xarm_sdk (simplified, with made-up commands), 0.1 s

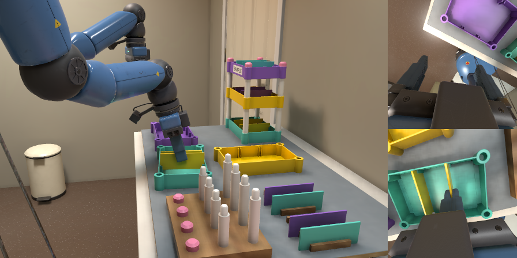R 480 45 73, 23 -10 -97, -39 -92 0, 3. L 487 412 217, 0 0 -100, 0 -100 0, 94. Base. Camera 138 -688 394, 44 85 -29, 89 -46 0
right.set_servo_cartesian([480.5, 44.5, 73.3, -179.8, -14.7, -23.2])
right.set_gripper_position(25)
left.set_servo_cartesian([487.3, 412.2, 216.9, -180.0, 0.0, 0.0])
left.set_gripper_position(850)
base.move(0.0, 0.0, 0.0)

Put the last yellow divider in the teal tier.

right.set_servo_cartesian([480.6, 44.6, 60.9, -179.7, -14.7, -23.2])
right.set_gripper_position(0)
left.set_servo_cartesian([487.4, 412.2, 216.9, -180.0, 0.0, 0.0])
